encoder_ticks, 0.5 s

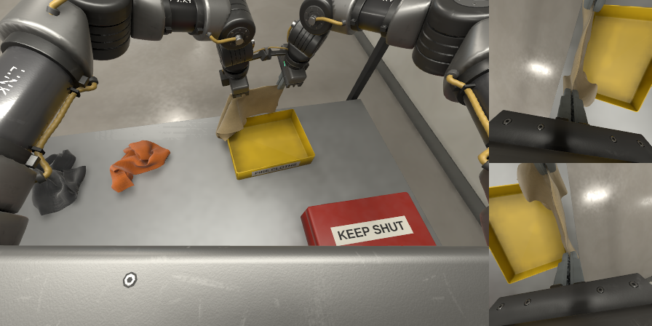R joints 92 13 -106 65 -59 0 40, 696 -120 228, 27 16 -95, 93 22 31, 2. L joints 97 -4 -118 66 -60 0 85, 662 20 228, 32 -1 -95, -92 -22 -31, 2. Torso joints 864. Base. Head 0 61. Camera 122 -2 741, 48 0 -88, 0 -100 0
3090,2201,844,2792,1372,2050,2498,2,3151,2008,710,2802,1365,2043,3021,2,864,0,0,2048,2048,2742

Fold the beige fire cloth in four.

3092,2204,846,2804,1370,2043,2506,0,3154,2013,712,2816,1364,2037,3027,0,864,-1,0,2049,2048,2742
